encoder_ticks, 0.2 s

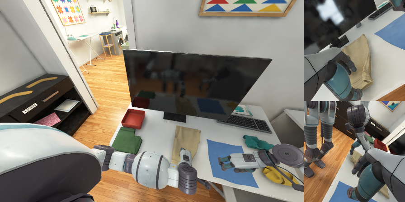R joints 52 72 -72 112 106 -58 -76, 430 -292 419, 0 0 -100, -19 98 0, 43, tips 21 26 153, 30 90 155, 6 90 154. L joints 26 23 -76 118 -18 -98 84, 391 -60 314, 9 2 -100, -98 -18 -9, 56, tips 21 -20 153, 30 -96 155, 5 -96 155. Torso joints 570. Base. Head 25 43. Camera 100 35 1080, 66 31 -68, 43 -90 0
2640,2865,1228,3325,3251,1392,1187,43,21,26,153,30,90,155,6,90,154,2343,2309,1189,3394,1844,936,2999,56,21,-20,153,30,-96,155,5,-96,155,570,0,0,2048,2336,2535

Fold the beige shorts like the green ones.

2640,2865,1228,3326,3251,1392,1188,43,21,26,153,30,90,155,6,90,154,2340,2309,1188,3386,1841,945,3002,56,21,-20,153,30,-96,155,5,-97,155,570,0,0,2048,2336,2535
